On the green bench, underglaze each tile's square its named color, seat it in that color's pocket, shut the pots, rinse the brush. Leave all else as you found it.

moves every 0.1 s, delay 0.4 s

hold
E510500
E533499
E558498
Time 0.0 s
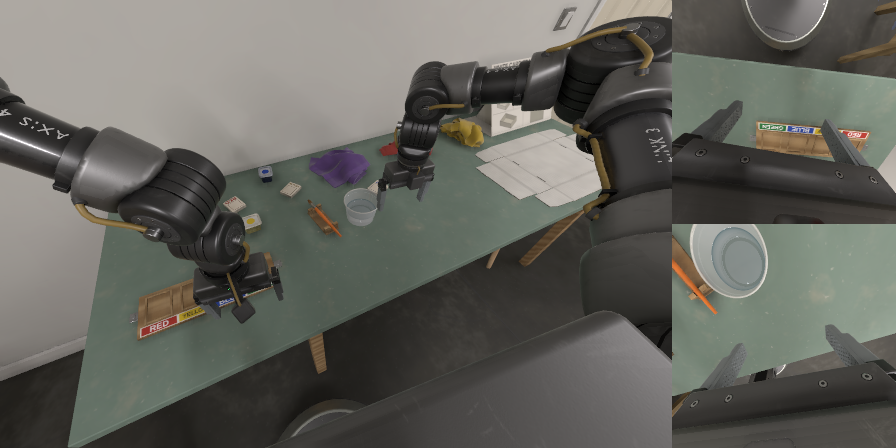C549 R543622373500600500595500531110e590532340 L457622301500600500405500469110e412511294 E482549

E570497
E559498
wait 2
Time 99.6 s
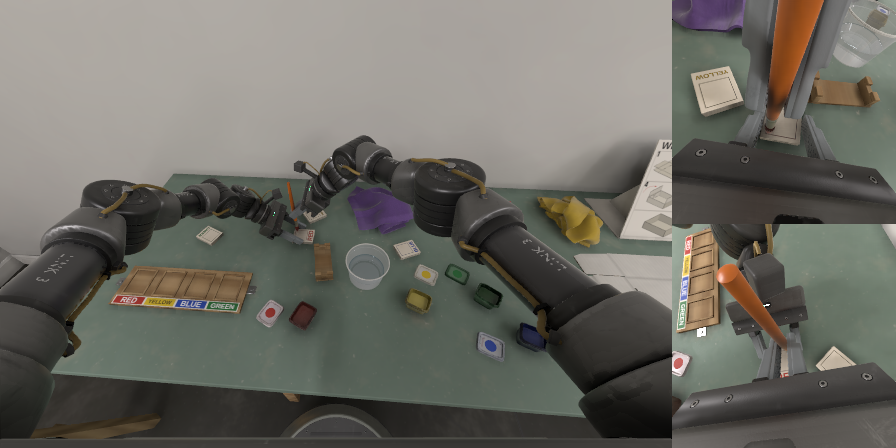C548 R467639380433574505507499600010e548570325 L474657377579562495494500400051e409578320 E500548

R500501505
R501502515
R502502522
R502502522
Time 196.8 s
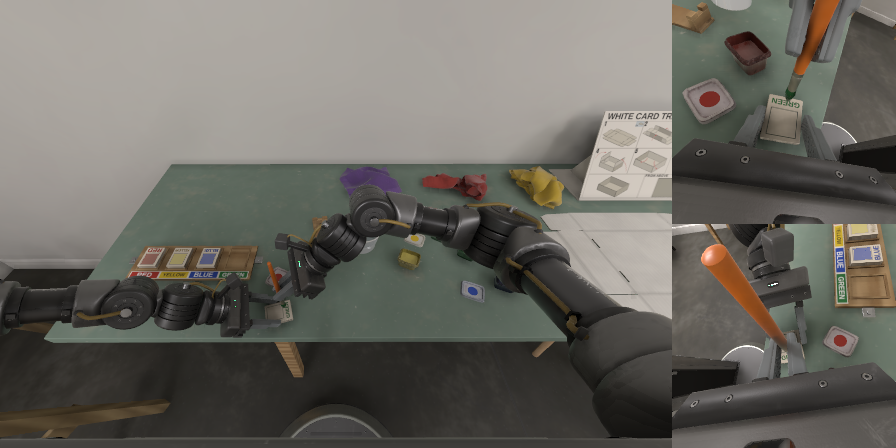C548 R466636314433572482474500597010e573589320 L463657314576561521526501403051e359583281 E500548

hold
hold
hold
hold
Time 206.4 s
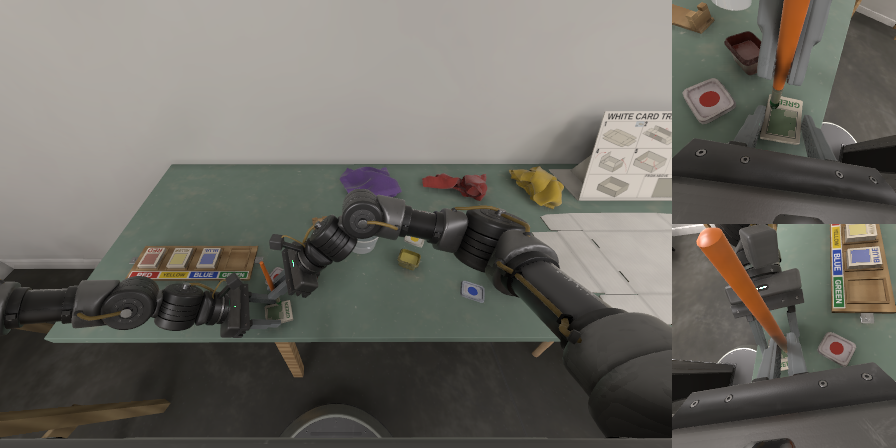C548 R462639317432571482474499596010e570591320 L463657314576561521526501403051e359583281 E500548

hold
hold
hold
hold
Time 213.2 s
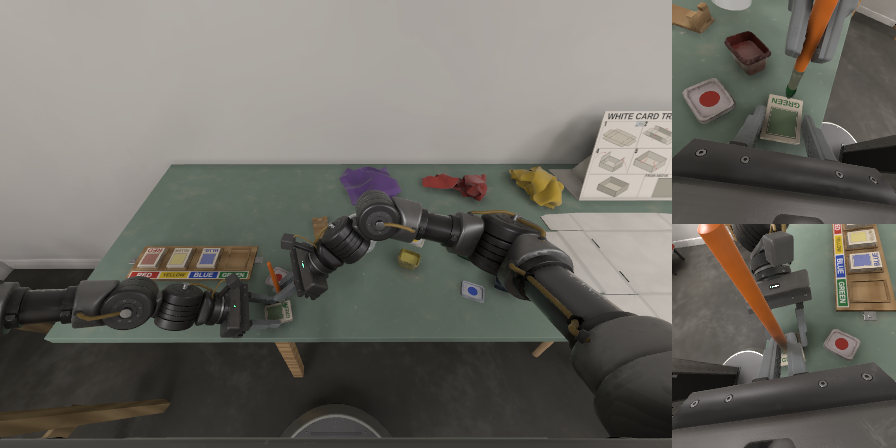C548 R466636314429567480473500596010e576593318 L463657314576561521526501403051e359583281 E500548

hold
hold
hold
hold
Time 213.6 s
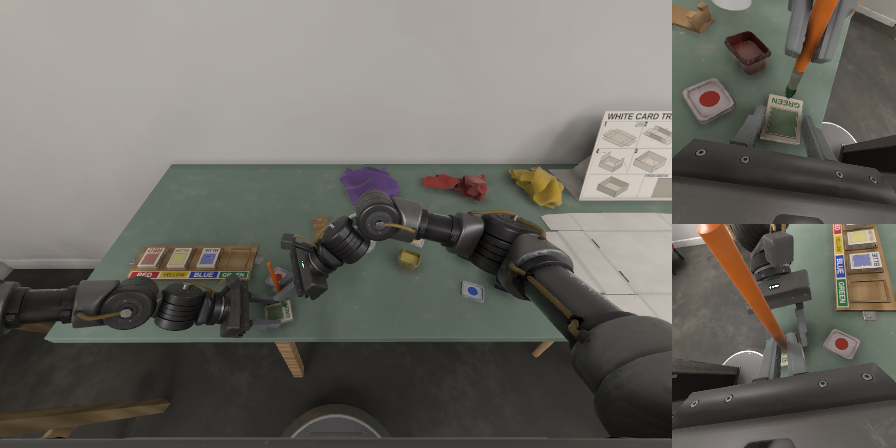C548 R466636314429568480473500596010e576593318 L463657314576561521526501403051e359583281 E500548

hold
hold
hold
hold
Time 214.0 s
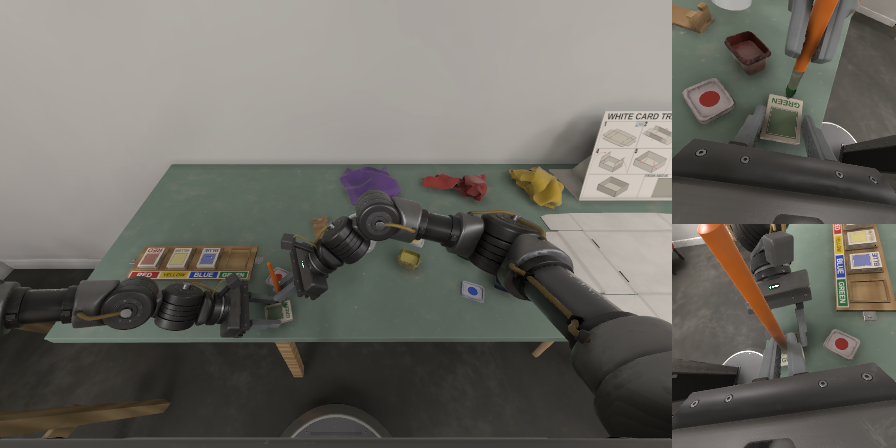C548 R466636314429568480473500596010e576593318 L463657314576561521526501403051e359583281 E500548

hold
hold
hold
R502499501 L499501500
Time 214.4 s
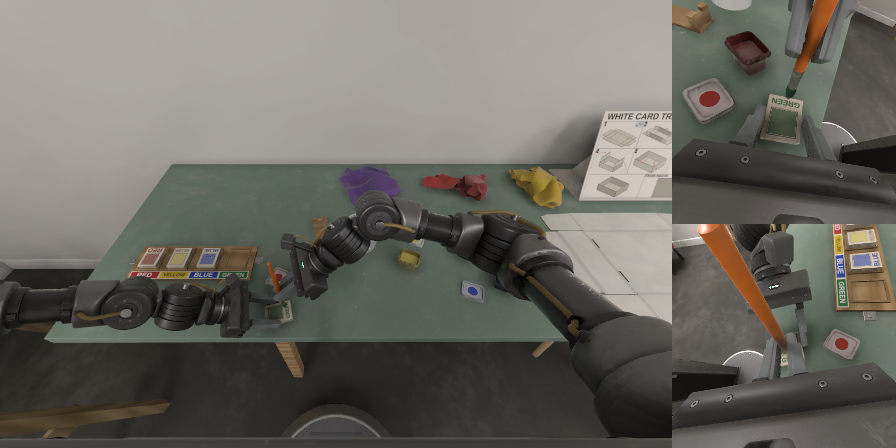C548 R466636314429568480473500596010e576593318 L463657314576561521526501403051e359583281 E500548

R508490503 L495492499
R515479504 L490482498500499500500
R519473505 L485475502500493500500
R519474504 L480476507500486500500
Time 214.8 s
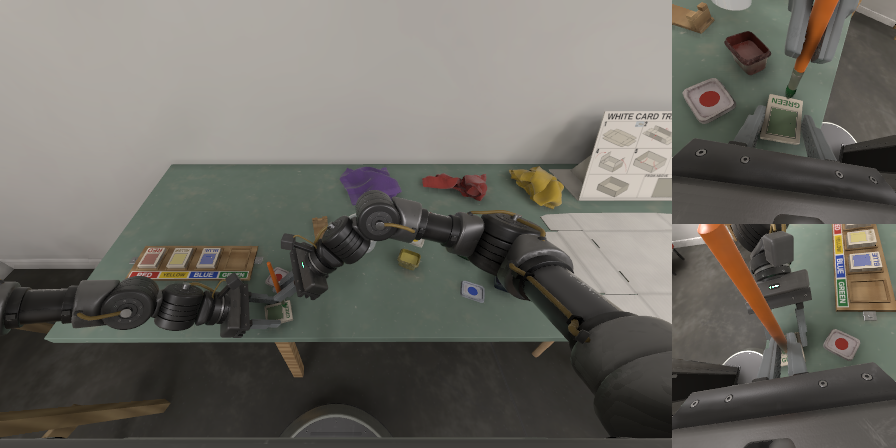C548 R466636314429568480473500596010e576593318 L463657314576561521526501403051e359583281 E500548

R513483503 L476481515500477500500
L474488521500470500500
L473493524500466500500
L472495524500466500500e497505491
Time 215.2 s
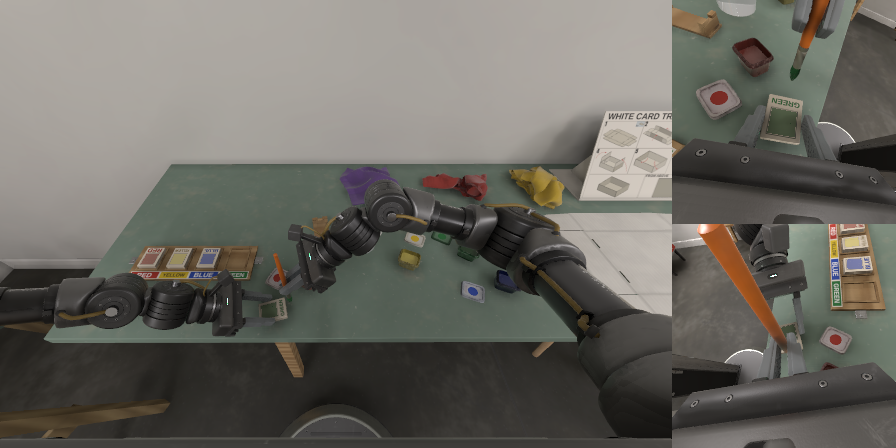C548 R472628316429568480474500596010e582587320 L458650314574562526532501405051e354577275 E500548

L472494523501466500500e501509496
L471494523501465500500
L471494522501465500500
L472494521501467500500
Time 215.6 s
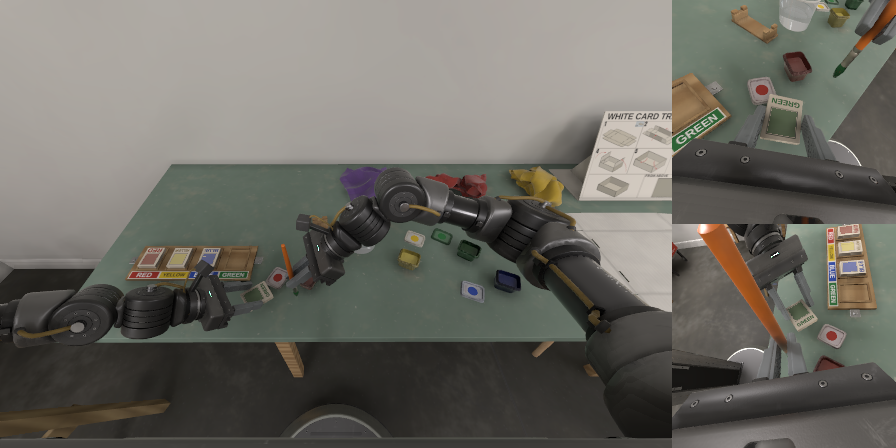C548 R474625317429568480473500596010e583586320 L448645322558562553568500426051e351578268 E500548

L476496517500472501500
L482497513500478501500
L486495512501481500500
L488497508500486500500e520542495
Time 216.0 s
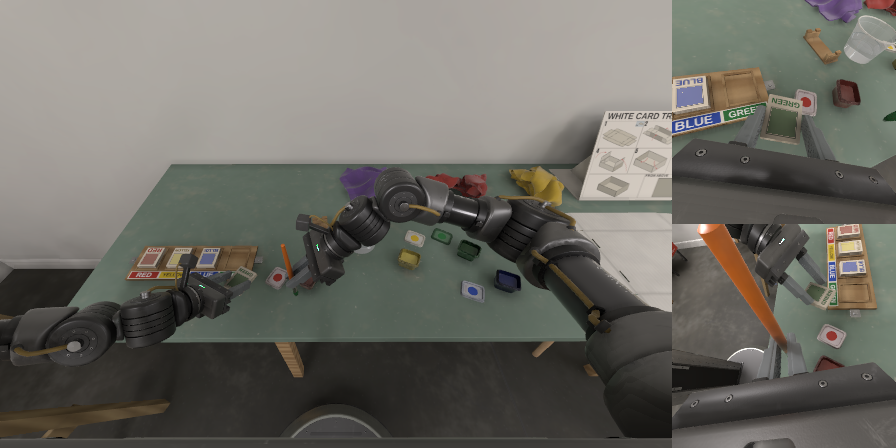C548 R474625317429568480473500596010e583586320 L436643331527561574594500466051e353584268 E500548

L492500504500492500500e514527497
Le506510499
hold
hold
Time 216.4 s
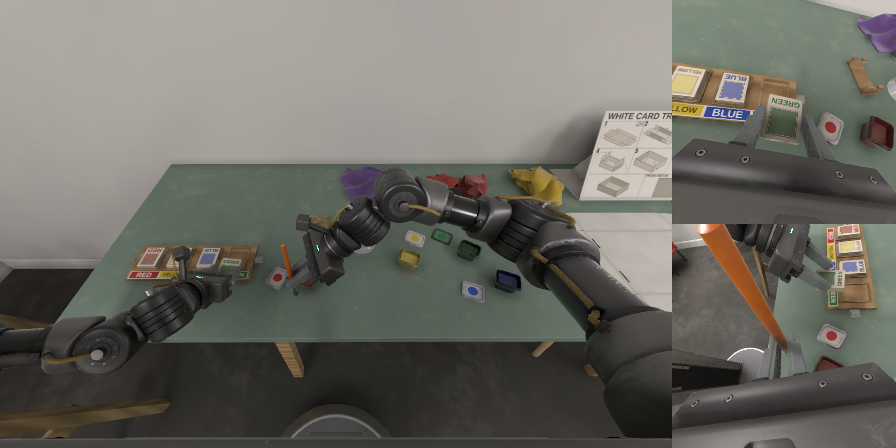C548 R474625317429568480473500596010e583586320 L429641336503561579600500496051e359597268 E500548

hold
hold
hold
hold
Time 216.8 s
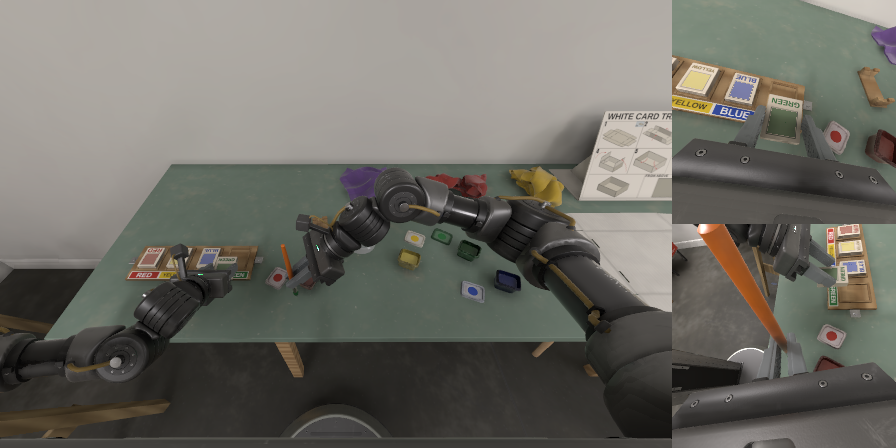C548 R474625317429568480473500596010e583586320 L427641337500561579600500500051e361600268 E500548

hold
hold
hold
L500500500
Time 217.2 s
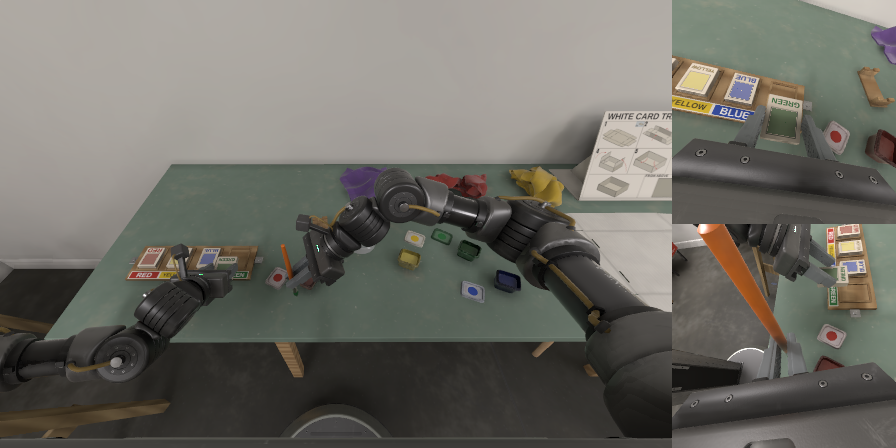C548 R474625317429568480473500596010e583586320 L427641337500561579600500500051e361600268 E500548

hold
hold
hold
hold
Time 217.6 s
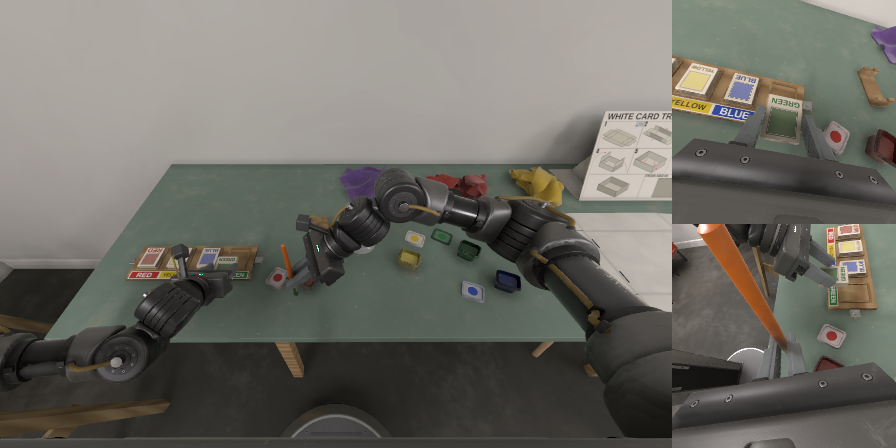C548 R474625317429568480473500596010e583586320 L427641337500561579600500500051e361600268 E500548

hold
hold
hold
L502503507499501501500e493475516
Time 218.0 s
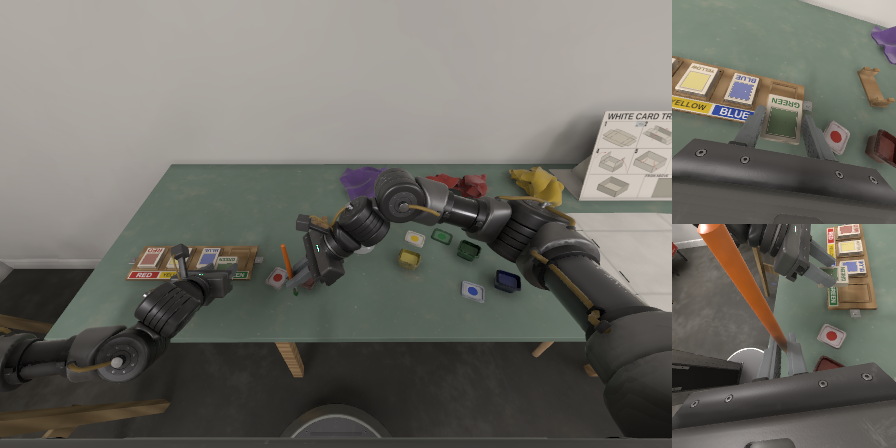C548 R474625317429568480473500596010e583586320 L427642337500561579600500500051e361600268 E500548

L501507514499500502500e491456529
L498510518498500502500e493453531
L499513519497500502500e500466527
L497514522497499503500e507480525
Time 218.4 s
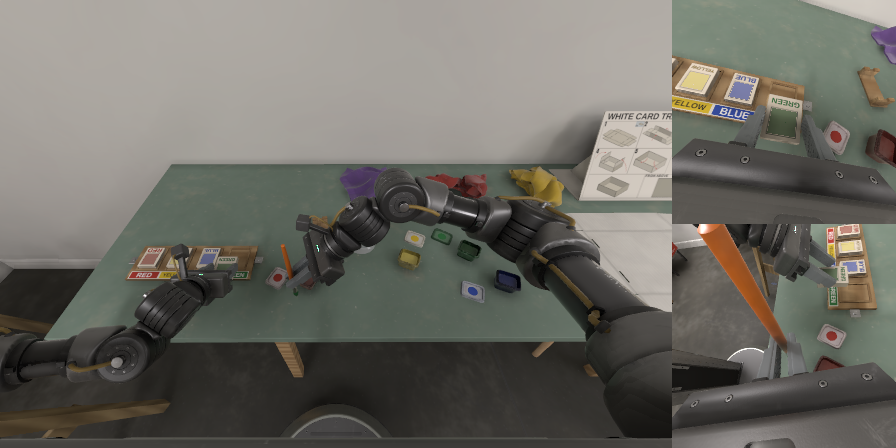C548 R474625317429568480473500596010e583586320 L428642337500561579600500500051e360598270 E500548

L497515522497499503500
L498516521497500502500
L499515516497500502500
L499513509
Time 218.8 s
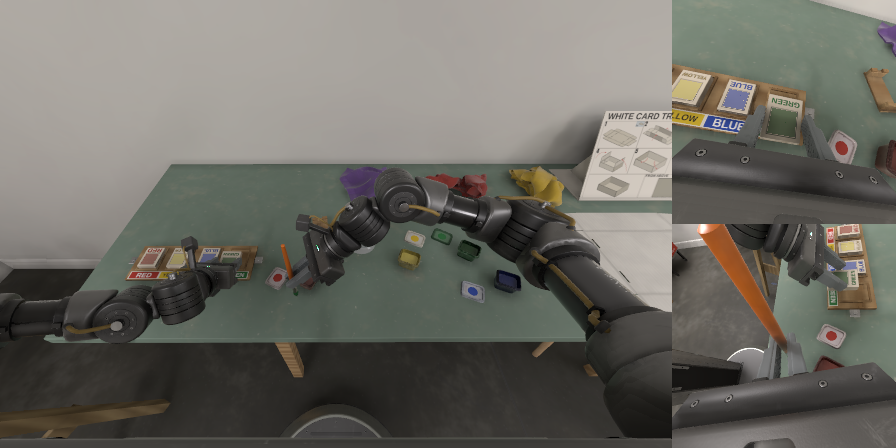C548 R474625317429568480473500596010e583586320 L427646346498563578600504500051e360583282 E500548

L501511504
L503506504
L505502504501500499500
L504501502502500498500
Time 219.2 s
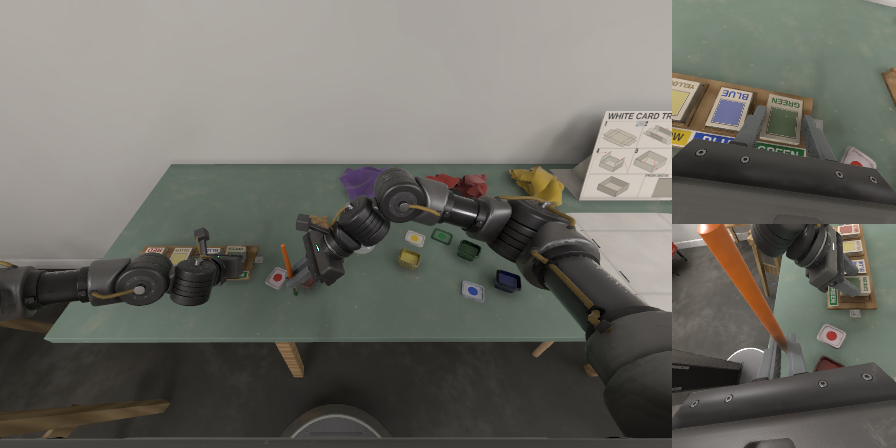C548 R474625317429568480473500596010e583586320 L426652354495566575600507500051e364584286 E500548

L502502501503500496500
L502502501504500495500
L501502501503500496500
L500502500502500498500
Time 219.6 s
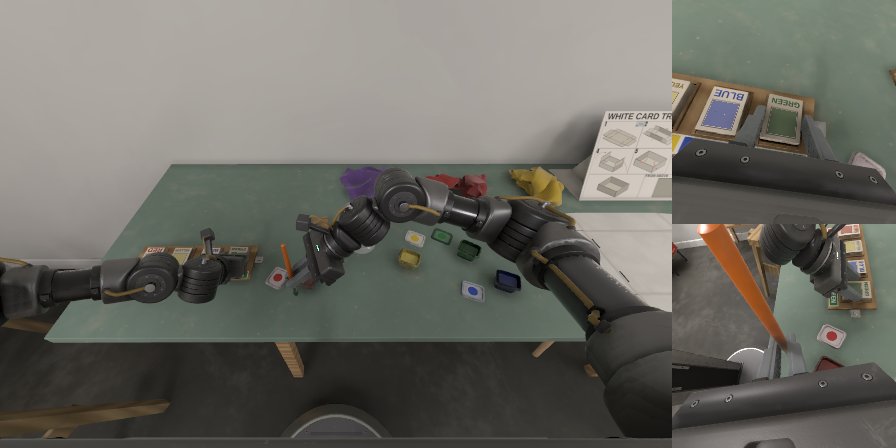C548 R474625317429568480473500596010e583586320 L427654355496565575600506500051e365586287 E500548

L500501499
hold
L499501499
hold
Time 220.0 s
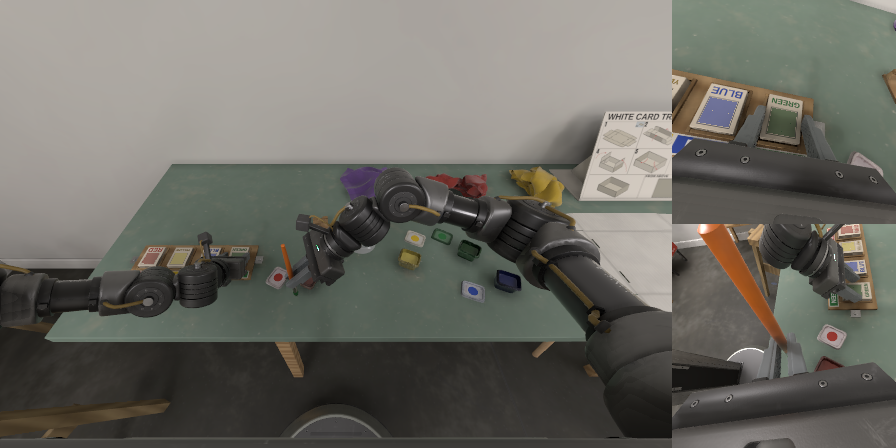C548 R474625317429568480473500596010e583586320 L428655355499562578600501500051e364587286 E500548

hold
hold
hold
L500501499499500500515
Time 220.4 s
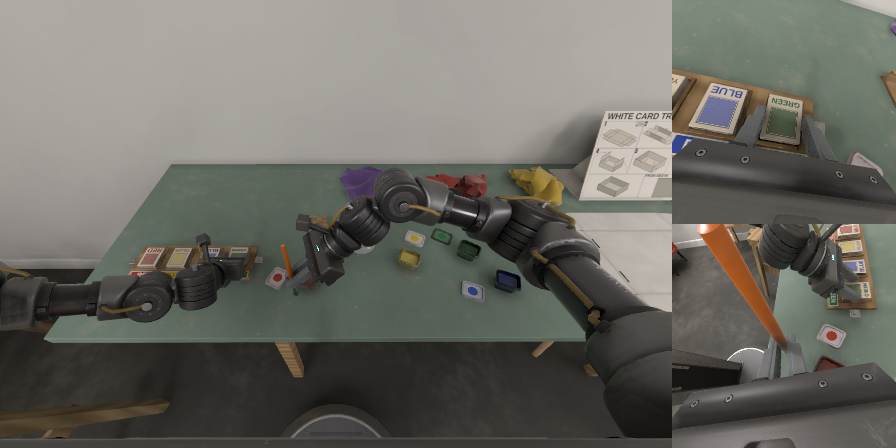C548 R474625317429568480473500596010e583586320 L427655355499561579600501500051e363587285 E500548

hold
hold
L500500500
L500495499
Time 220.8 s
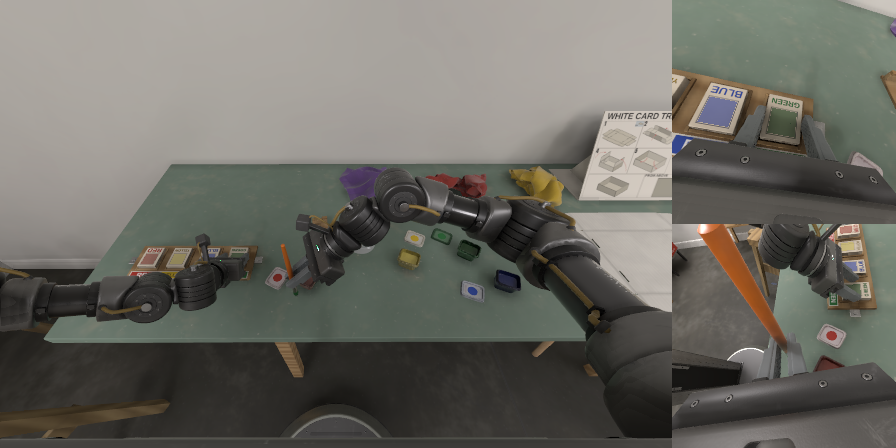C548 R474625317429568480473500596010e583586320 L427655355500561579600501500051e363587285 E500548

L501484497500501500500
L503474496498506500508e490476500
L506471499495516501500e488461503
L507474502491524502500e488458502
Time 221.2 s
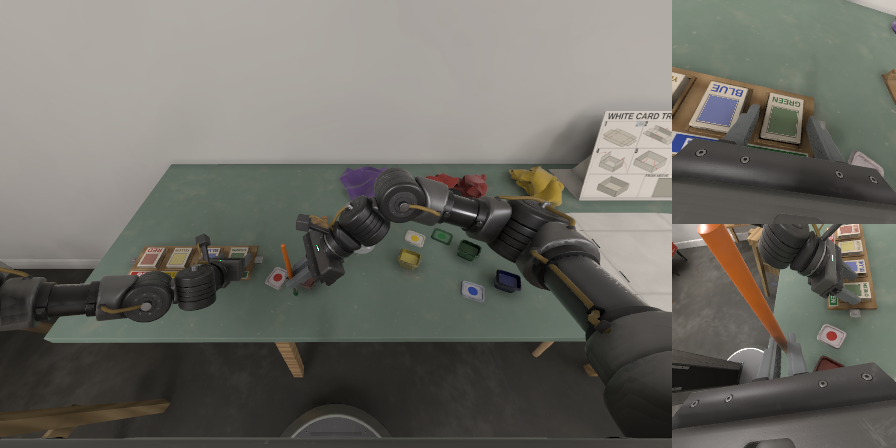C548 R474625317429568480473500596010e583586320 L427655355500562578600501500066e363586285 E500548

L508481503489528503500e492463502
L508485504488529504500
L508487505488530505500
L507487505489530506500
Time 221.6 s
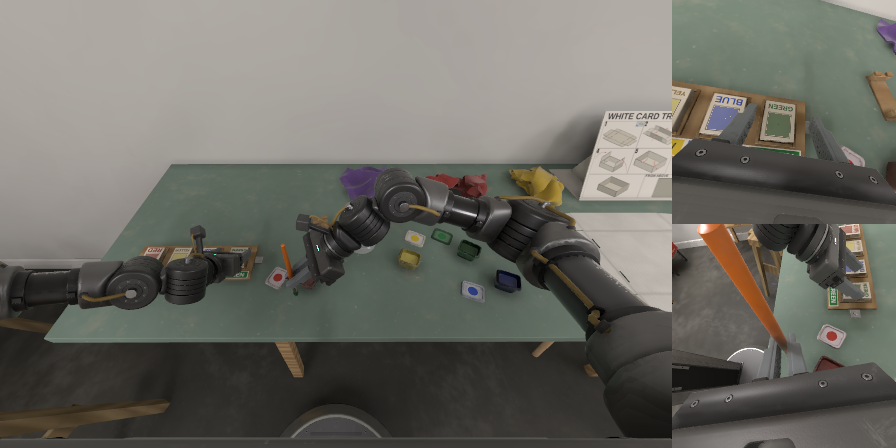C548 R474625317429568480473500596010e583586320 L429645354510565575599501486074e359574285 E500548

L507486505490530506500
L507486505491530507500
L506486505492530508500
L505487504493530509500
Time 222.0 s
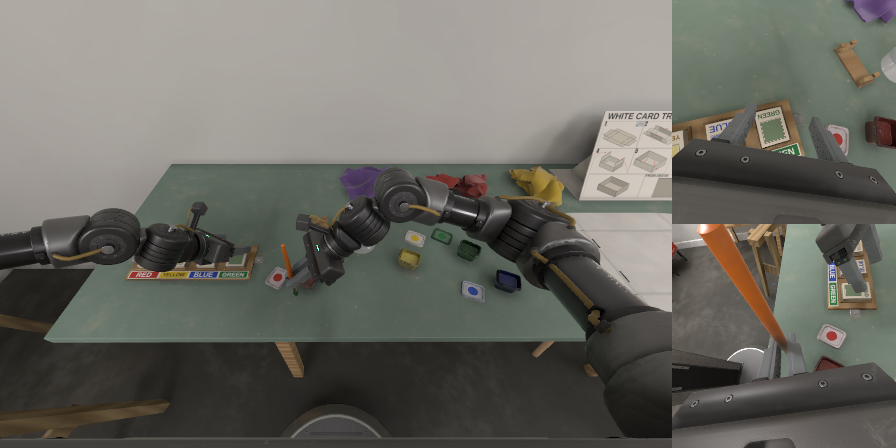C548 R474625317429568480473500596010e583586320 L432639356533577555585502447074e359563288 E500548

L505487504494528509500
L504488503495523508500
L502493502497513505500
hold
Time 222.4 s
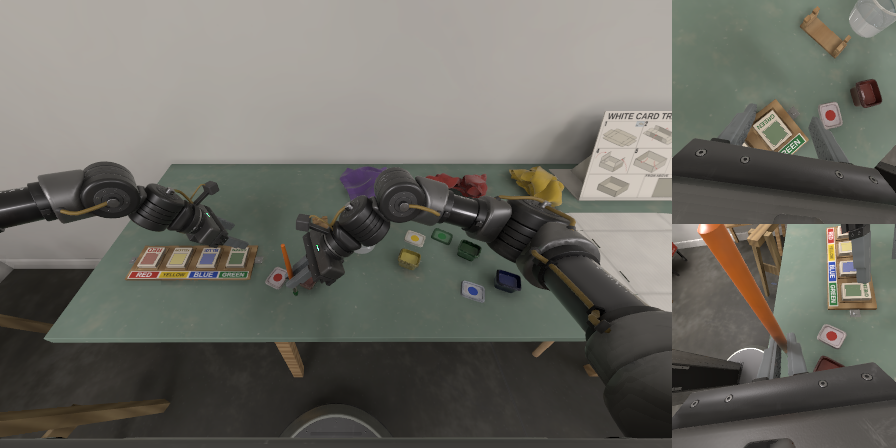C548 R474625317429568480473500596010e583586320 L434634358542586529555501417074e365555296 E500548

hold
hold
hold
hold
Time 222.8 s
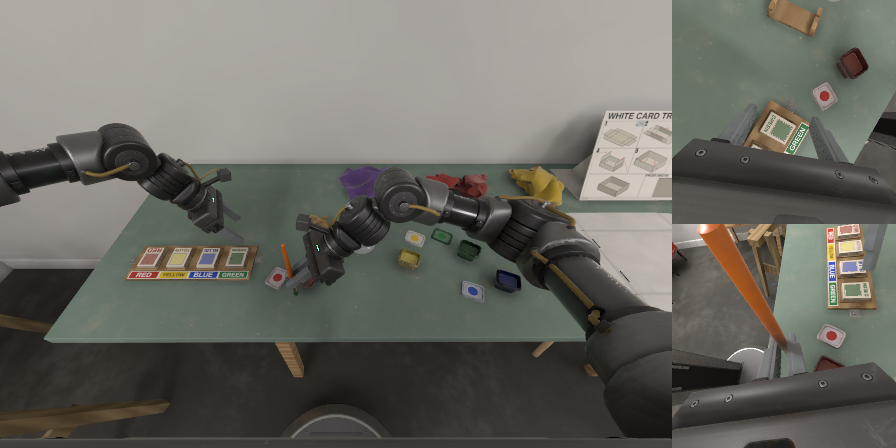C548 R474625317429567480473500596010e583586320 L435630359540591513531500405074e371550302 E500548

B500500498
B501500491
B503500481
B504500469
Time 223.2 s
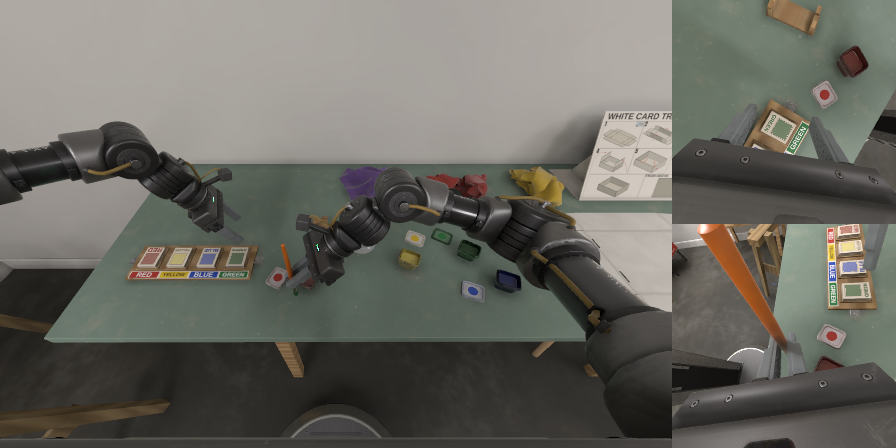C548 R474625317429568480473500596010e583586320 L435630359540591513531500405074e371550303 E500548

R502500501 L503500501 B505500458
R503500501 L503500501 B506500448
B508500440
R501500500500501500500 L501500500 B509499432
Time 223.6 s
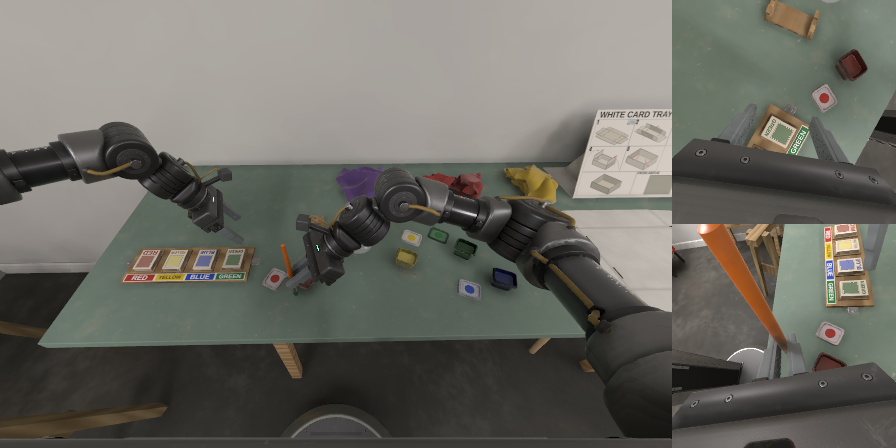C548 R474625317429568480473500596010e585586319 L435630359540591514532500405074e373550305 E500548

Le502495501 B509499427
R501500500 B510499423
B510499422
L501499500 B510499421
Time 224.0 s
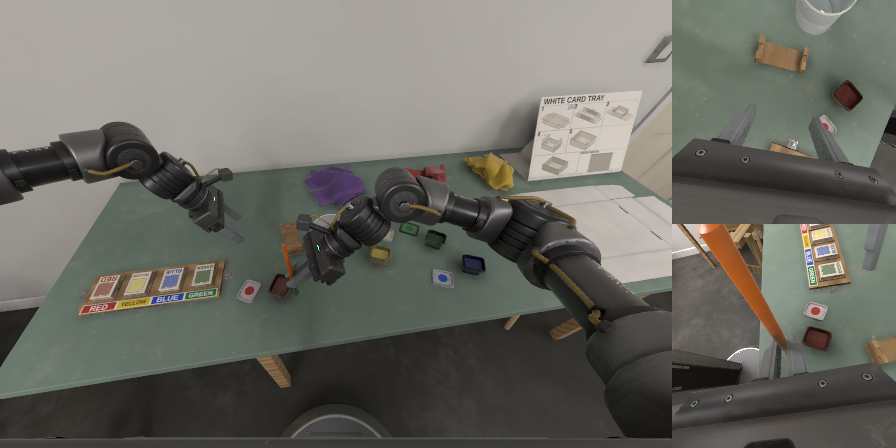C548 R474625317429568480473500596010e587586318 L436630359540591514532500405074e374550307 E500548

B510499422
B510499426
B509499429
B508499436
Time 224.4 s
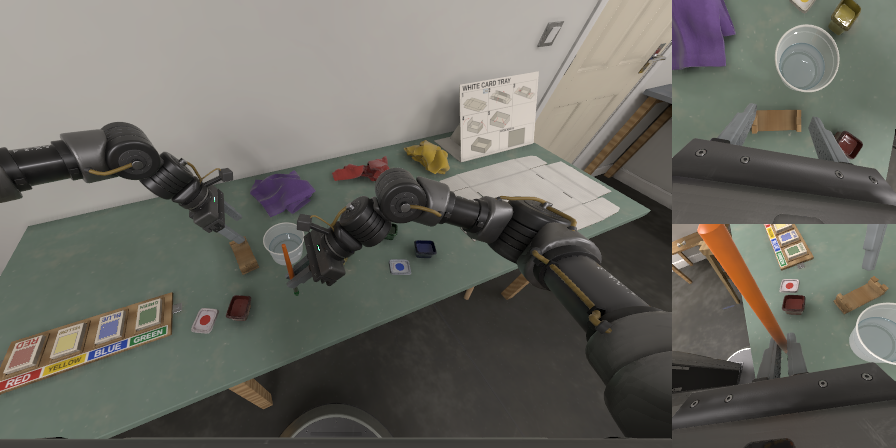C548 R474625317429568481474501597010e587586317 L436630359540591513532500405074e374549307 E500548

B507499444
L499499498 B506500453
B505500463
L498500499 B504500474
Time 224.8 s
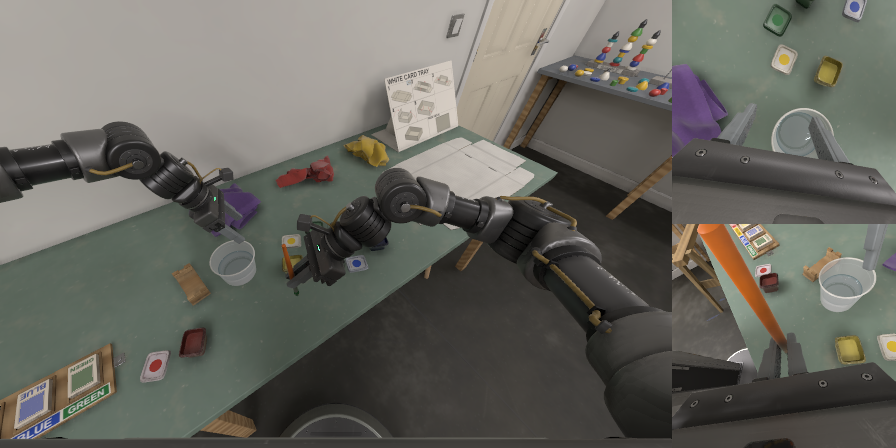C548 R474625317429568481474501597010e586586318 L436630359540591513532500405074e374549306 E500548

R498500499 L498500499 B502500485
R498500499500499500500 L498500499
hold
hold
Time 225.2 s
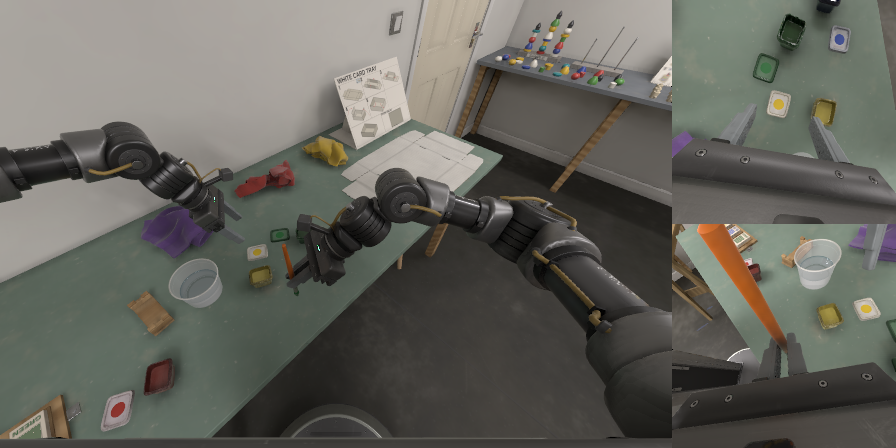C548 R474625317429568481474500597010e584586319 L436630359539591513532500405074e372549304 E500548

hold
hold
L498512499
L495524498500499500500
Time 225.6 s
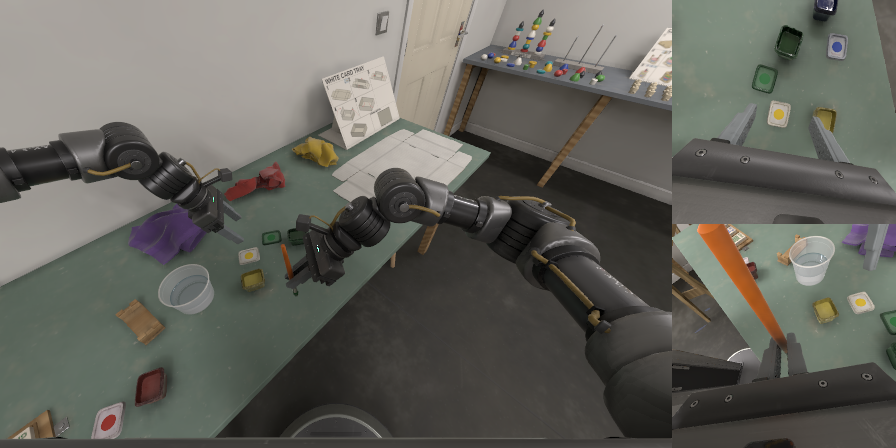C548 R474625317429568480473500596010e583586320 L435630359540591513532500405074e371549303 E500548

L492531497
L493529497500499499500
L496518498
L499507499500499500500
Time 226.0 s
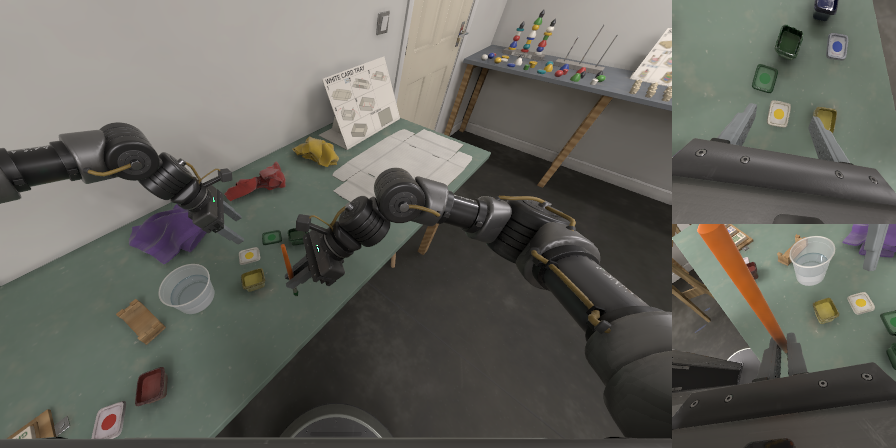C548 R474625317429567480473500596010e583586320 L434633359539591513532500405074e371551303 E500548

hold
hold
hold
hold
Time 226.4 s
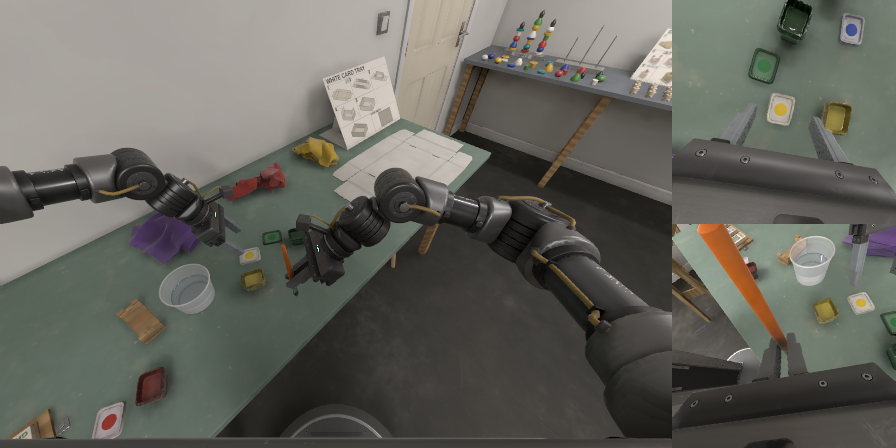C548 R474625316429568480473501596010e583586320 L433643358540591514533500406074e371556302 E500548

L503513502
L506527503500501500500
L507533502
L506529503
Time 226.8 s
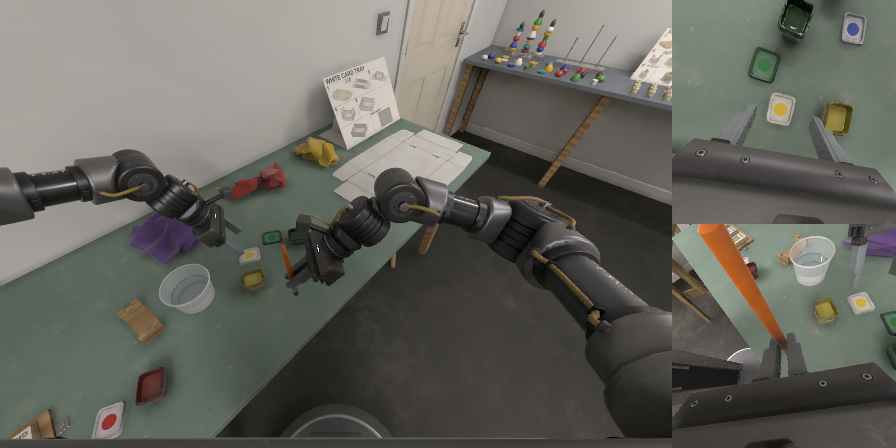C548 R474625317429568480473500596010e583586320 L432643358540591514534500406074e370556302 E500548

L505523502501500500500
L504518501
L503511500
hold
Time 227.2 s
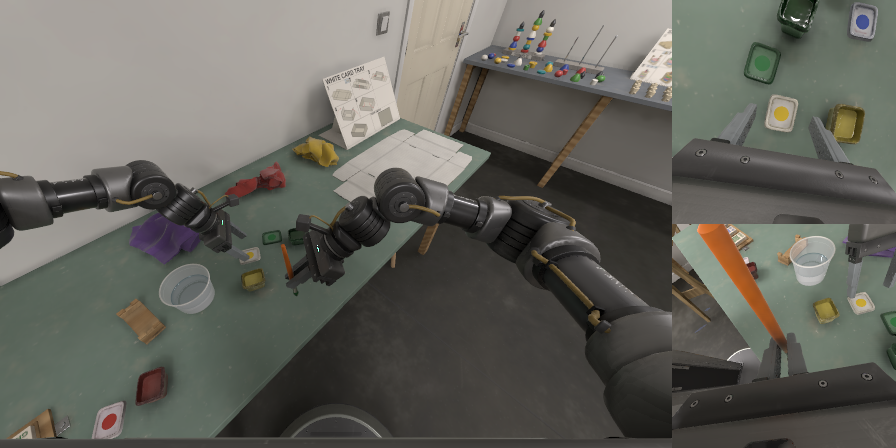C548 R474625316429568480473501596010e583586320 L435653359540591513532500405074e374563305 E500548

hold
L500499499500500500460
L499499499500500500460
L499500500500500500460
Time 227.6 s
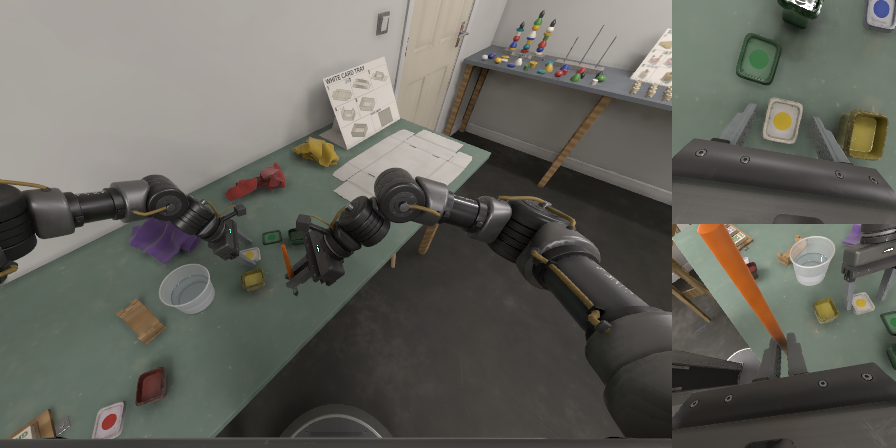C548 R474625317429568480473500596010e583586320 L436659360540591514533500405074e376566306 E500548

L500500500500500500460
L501500500500500500490
L501500500500500500490
L500500500500500500490
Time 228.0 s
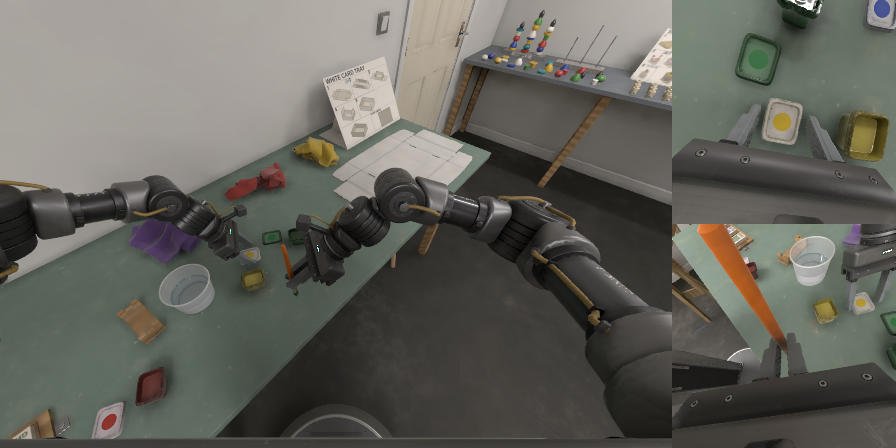C548 R474625317429568480473500596010e583586320 L436659359540591514533500405050e376566305 E500548

hold
hold
hold
hold
